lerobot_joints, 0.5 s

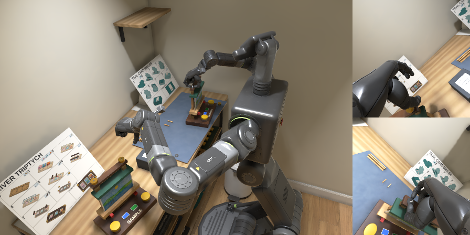R joints 56 72 -43 124 65 -78 38, 430 -309 1097, 2 -2 -100, 99 13 2, 8, tips 17 31 106, 18 62 108, 7 44 64, -10 43 57, -22 42 52. L joints 134 75 -122 125 70 -52 46, 457 285 1176, 26 -5 -96, -94 20 -26, 55, tips 15 -12 124, 24 -82 125, 7 -82 125, -10 -40 66, -22 -39 60. Torso joints 372. Base. Camera -129 891 1860, 40 -70 -59, -89 -45 -7
{"right_j1.pos": 56.4, "right_j2.pos": 72.5, "right_j3.pos": -43.5, "right_j4.pos": 123.6, "right_j5.pos": 65.0, "right_j6.pos": -77.8, "right_j7.pos": 37.9, "right_grip.pos": 8, "right_thumb_x.pos": 17.2, "right_thumb_y.pos": 30.7, "right_thumb_z.pos": 106.4, "right_index_x.pos": 18.0, "right_index_y.pos": 62.5, "right_index_z.pos": 108.0, "right_middle_x.pos": 6.7, "right_middle_y.pos": 44.4, "right_middle_z.pos": 64.0, "right_ring_x.pos": -10.3, "right_ring_y.pos": 42.5, "right_ring_z.pos": 57.3, "right_little_x.pos": -21.8, "right_little_y.pos": 41.5, "right_little_z.pos": 52.2, "left_j1.pos": 134.3, "left_j2.pos": 75.5, "left_j3.pos": -121.9, "left_j4.pos": 124.5, "left_j5.pos": 69.9, "left_j6.pos": -52.3, "left_j7.pos": 45.9, "left_grip.pos": 57, "left_thumb_x.pos": 15.0, "left_thumb_y.pos": -12.0, "left_thumb_z.pos": 124.2, "left_index_x.pos": 23.5, "left_index_y.pos": -81.7, "left_index_z.pos": 125.2, "left_middle_x.pos": 6.8, "left_middle_y.pos": -82.1, "left_middle_z.pos": 124.8, "left_ring_x.pos": -10.1, "left_ring_y.pos": -40.0, "left_ring_z.pos": 66.1, "left_little_x.pos": -21.7, "left_little_y.pos": -38.9, "left_little_z.pos": 59.6, "t1.pos": 371.7, "forward.pos": 0.0, "left.pos": 0.0, "turn_left.pos": 0.0}

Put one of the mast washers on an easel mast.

{"right_j1.pos": 56.5, "right_j2.pos": 72.4, "right_j3.pos": -43.5, "right_j4.pos": 123.5, "right_j5.pos": 65.0, "right_j6.pos": -77.8, "right_j7.pos": 37.8, "right_grip.pos": 9, "right_thumb_x.pos": 17.2, "right_thumb_y.pos": 29.7, "right_thumb_z.pos": 106.6, "right_index_x.pos": 18.1, "right_index_y.pos": 63.4, "right_index_z.pos": 108.0, "right_middle_x.pos": 6.7, "right_middle_y.pos": 44.5, "right_middle_z.pos": 64.0, "right_ring_x.pos": -10.3, "right_ring_y.pos": 42.6, "right_ring_z.pos": 56.9, "right_little_x.pos": -21.3, "right_little_y.pos": 41.1, "right_little_z.pos": 52.3, "left_j1.pos": 134.3, "left_j2.pos": 75.5, "left_j3.pos": -121.9, "left_j4.pos": 124.5, "left_j5.pos": 69.9, "left_j6.pos": -52.3, "left_j7.pos": 45.9, "left_grip.pos": 58, "left_thumb_x.pos": 14.8, "left_thumb_y.pos": -12.2, "left_thumb_z.pos": 124.3, "left_index_x.pos": 23.5, "left_index_y.pos": -81.9, "left_index_z.pos": 125.2, "left_middle_x.pos": 6.7, "left_middle_y.pos": -82.8, "left_middle_z.pos": 124.8, "left_ring_x.pos": -10.1, "left_ring_y.pos": -40.1, "left_ring_z.pos": 66.1, "left_little_x.pos": -21.4, "left_little_y.pos": -38.9, "left_little_z.pos": 59.7, "t1.pos": 371.7, "forward.pos": 0.0, "left.pos": 0.0, "turn_left.pos": 0.0}
